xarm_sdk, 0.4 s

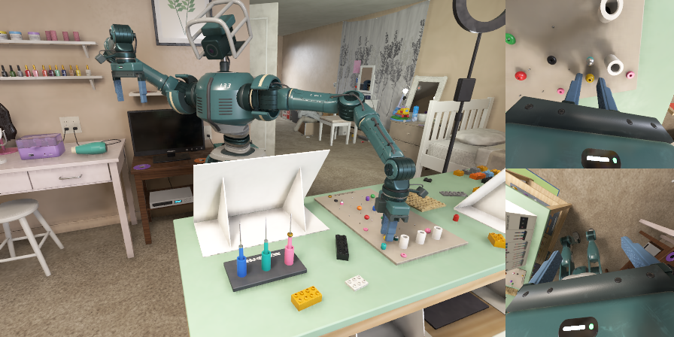R 377 -177 404, 0 0 -100, 0 -100 0, 110. L 265 713 34, 0 0 -100, 93 36 0, 28. Base. Camera 1072 675 504, -83 -43 -35, -46 89 -1
right.set_servo_cartesian([376.6, -177.3, 403.9, -180.0, 0.0, 0.0])
right.set_gripper_position(850)
left.set_servo_cartesian([265.3, 712.7, 33.7, 179.9, 0.1, 111.3])
left.set_gripper_position(213)
base.move(0.0, 0.0, 0.0)

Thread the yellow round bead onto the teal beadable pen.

left.set_servo_cartesian([265.0, 713.0, 24.2, 179.8, 0.0, 111.3])
